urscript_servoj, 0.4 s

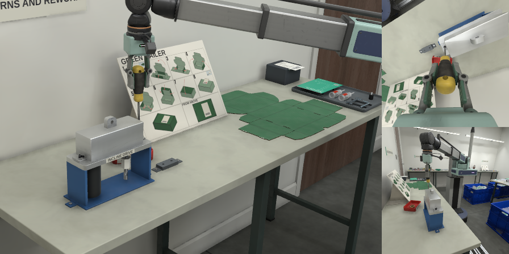R joints 48 97 199 199 0 -97 63, 617 -635 1073, 0 0 -100, 93 -36 0, 31. Torso joints 704. Camera 1678 520 1581, -69 -62 -38, -68 73 5
servoj([0.8418, 1.6951, 0.199, 0.199, 0.0008, -1.6969, 1.1005])
rq_move(173)
set_torso([0.704])

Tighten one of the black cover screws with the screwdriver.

servoj([0.8434, 1.6925, 0.196, 0.196, -0.0004, -1.6902, 2.2120])
rq_move(182)
